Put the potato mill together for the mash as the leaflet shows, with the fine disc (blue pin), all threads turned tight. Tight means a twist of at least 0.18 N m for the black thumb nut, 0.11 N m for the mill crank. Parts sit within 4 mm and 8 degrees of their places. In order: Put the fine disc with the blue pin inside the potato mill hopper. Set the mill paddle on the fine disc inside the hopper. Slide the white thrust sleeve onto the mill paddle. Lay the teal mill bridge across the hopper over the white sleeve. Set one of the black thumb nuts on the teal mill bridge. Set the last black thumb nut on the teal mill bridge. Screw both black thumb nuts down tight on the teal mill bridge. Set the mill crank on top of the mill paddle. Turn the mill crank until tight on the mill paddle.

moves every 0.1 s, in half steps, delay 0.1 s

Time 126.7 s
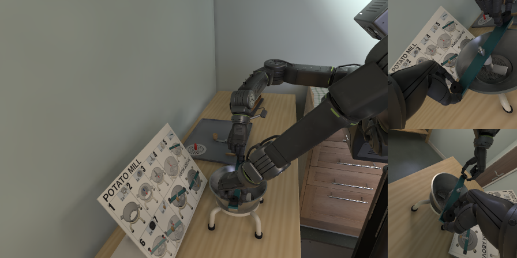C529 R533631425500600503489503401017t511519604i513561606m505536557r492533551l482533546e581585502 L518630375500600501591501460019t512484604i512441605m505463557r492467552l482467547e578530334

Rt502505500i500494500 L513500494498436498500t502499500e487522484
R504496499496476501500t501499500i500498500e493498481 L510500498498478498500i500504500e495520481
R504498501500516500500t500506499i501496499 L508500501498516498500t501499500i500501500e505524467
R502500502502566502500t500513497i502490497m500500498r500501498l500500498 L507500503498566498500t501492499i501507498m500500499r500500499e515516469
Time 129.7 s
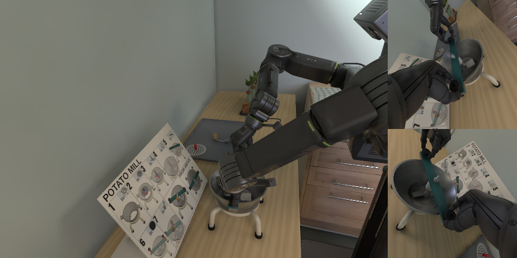C529 R534631425502600502416503446015t512521605i512560606m505538553r492535547l481535543e584566504 L519631374501600500524500403016t512480604i513440606m505462553r491464547l482465543e574537330

R496496503496360503500i500501499 L504498497500358502500
R498498500494356501500 L504498497500354502500
R500498500494350499500t500499500i499500500m500499503r500500501l500499502 L504498497500348500500e499480529
R504498499494362499500t500506500i500496500m500498510r500498508l501497507 L506498497498364500500t501500501i500507500m500501510r500502508l501502507e487504508
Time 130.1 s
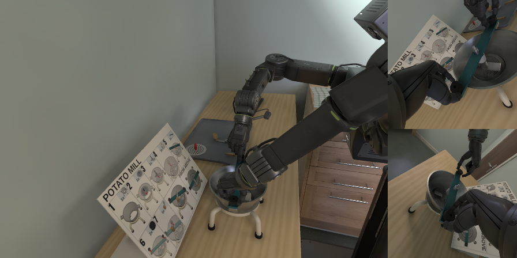C529 R534631425501600503474503404018t512519605i513561605m505538553r492535547l481535543e582581504 L519631374500600501584501446018t511481604i513440606m505462553r491464547l482465543e578530333

R504496499494398499500t500505500m500499509 L510500496498402498500t502500500e485518492
R506498499t500505500i500495500 Lt503499500i501508499l500501506e487522484
R504498499498482500500t500500499i500496500 L510500498498484498500i501508499e495520481
R504500499500524502500t499503499i500499500 L508500501498526498500t501494499i501508498e508524464
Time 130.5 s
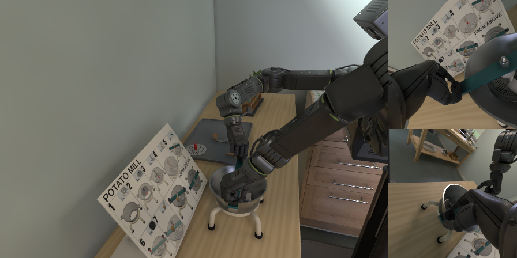C529 R534631425500600500525500403013t513521605i512558605m505537562r492533555l482532550e579587497 L519631374500600500600500494015t512482604i513445606m505463562r491466555l482467550e577533332

R504500499502574502500t500510498i502493498m500500499r500501499l500501499 L506500501500574498500t501488498i502514496m500500497r500499498l500500498
R504498501502614502500t500516496i502487496m500500497r500500498l500500498e529440564 L504500501500614500500t501483496i503519493r500500497l501500498
R504498501500634502500t501518495i502485496r500500497l501500498 L504498501500634502500t501486497i503520493
R504496501496638503500t502518495m500500497l501500498 L504498501500640502500i503519493m500500497r500500498l501499498e473478553
